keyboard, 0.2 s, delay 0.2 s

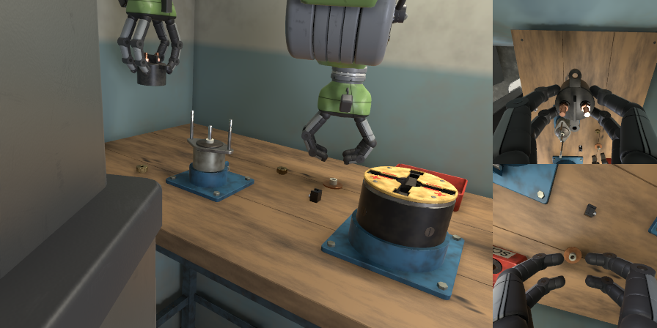R 184 222 675, 0 100 -1, -98 0 20, 28, tips 19 -22 131, 18 22 130, -18 23 131, -18 -22 131. L -186 83 781, -1 100 0, 57 0 82, 43, tips 19 29 146, 18 -29 146, -18 -29 146, -18 29 146. Camera 274, 2 34 94, 100 -7 0

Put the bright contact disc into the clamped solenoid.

R> f2 w1 middle 0 -1 0 L> x15 thumb -1 1 0 middle 0 -1 -1
